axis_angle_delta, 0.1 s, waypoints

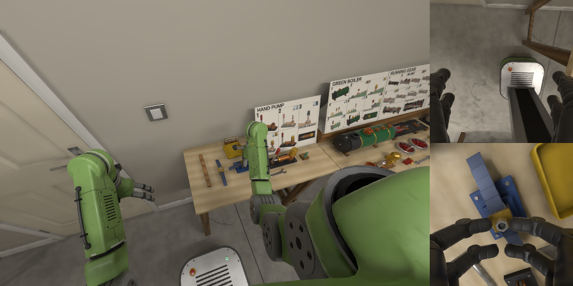R 493 -329 49, 0 0 -100, 92 -40 0, 18, tips 19 -17 130, 18 17 130, -18 11 130, -18 -11 130. L 402 221 173, 0 0 -100, 0 -100 0, 126, tips 18 74 147, 18 -74 147, -18 -74 147, -18 74 147. Base. Camera 106 -24 775, 61 -19 -77, -30 -95 0

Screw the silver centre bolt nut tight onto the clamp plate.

right position: 1.6 0.0 0.0; rotation: -0.01 0.00 1.00 53.7; gripper: 2.0; thumb: 0.0 -0.1 0.0; index: 0.0 0.1 0.0; middle: 0.0 0.7 0.1; ring: 0.0 -0.6 0.1
left position: 0.0 0.0 0.0
base: 0.1 0.1 0.0
